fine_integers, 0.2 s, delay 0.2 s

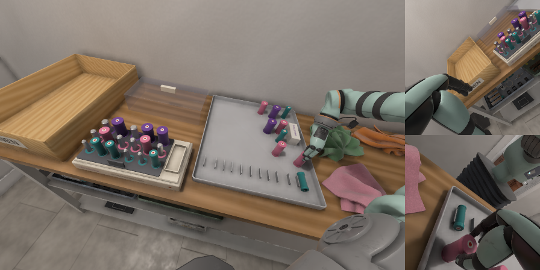R 289 -562 864, 0 0 -100, -47 88 0, 18, tips 12 17 104, 12 59 106, 6 37 62. L 438 430 1095, 0 0 -100, -87 50 0, 81, tips 13 10 103, 18 -89 104, 3 -90 105. Base. Head -27 37. Camera 175 -40 1298, 58 -36 -73, -44 -89 9
28863,-56213,86383,-7663,30467,26,1814,1233,1721,10446,1249,5901,10566,559,3690,6216,43846,43048,109452,-15740,27163,-12,8060,1269,1035,10330,1782,-8903,10426,342,-8953,10525,0,0,0,-4718,6419

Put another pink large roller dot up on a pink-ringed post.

28890,-56221,86976,-7664,30467,32,65,1357,2911,10204,1367,4759,10253,561,3695,5805,43843,43049,109453,-15746,27170,-33,8060,1267,1033,10331,1783,-8903,10426,342,-8952,10525,2,-19,0,-4710,6420
